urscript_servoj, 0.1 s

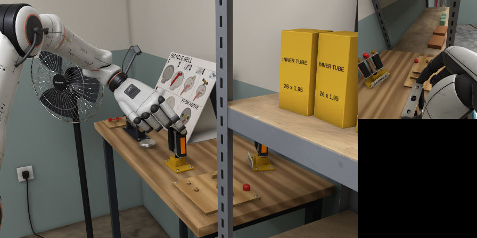R joints -28 34 80 -82 102 138, 717 98 133, 58 -26 -78, -41 -91 0, 52, tips 22 17 177, 21 116 178, 9 64 89, -14 61 79, -31 59 72. Torso joints 441. Camera -137 -647 506, 73 62 -30, 64 -77 -4
servoj([-0.4892, 0.5903, 1.3923, -1.4291, 1.7787, 2.4097])
rq_move(159)
set_thumb([0.022, 0.017, 0.177])
set_index([0.021, 0.116, 0.178])
set_middle([0.009, 0.064, 0.089])
set_ring([-0.014, 0.061, 0.079])
set_little([-0.031, 0.059, 0.072])
set_torso([0.441])

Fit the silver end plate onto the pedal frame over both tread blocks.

servoj([-0.4889, 0.5954, 1.3947, -1.4266, 1.7718, 2.4183])
rq_move(186)
set_thumb([0.023, 0.026, 0.177])
set_index([0.022, 0.107, 0.177])
set_middle([0.009, 0.064, 0.090])
